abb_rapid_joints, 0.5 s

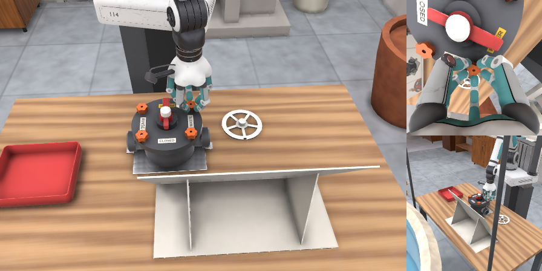R joints -35 17 135 0 28 -128, 363 210 132, 0 0 -100, -95 30 0, 27, tips 0 -22 146, 20 -6 146, 13 17 146, -12 17 146, -21 -7 147. Torso joints 726. Camera 969 345 724, -64 -11 -76, -17 99 1
MoveAbsJ [-34.6,16.6,134.7,0.0,28.4,-128.0], vmax, fine, tool0;
g_MoveTo 27.1;
Set_thumb [0.0,-22.4,145.8];
Set_index [20.4,-6.1,145.8];
Set_middle [13.2,17.3,146.0];
Set_ring [-11.8,16.7,146.0];
Set_little [-20.9,-6.6,146.5];
Set_torso [726.2];

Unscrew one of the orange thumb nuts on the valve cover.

MoveAbsJ [-34.3,16.5,134.7,0.8,28.7,-71.3], vmax, fine, tool0;
g_MoveTo 36.8;
Set_thumb [0.0,-26.0,146.9];
Set_index [25.1,-8.0,146.3];
Set_middle [15.2,21.3,146.1];
Set_ring [-15.5,21.4,146.5];
Set_little [-24.8,-7.9,146.1];
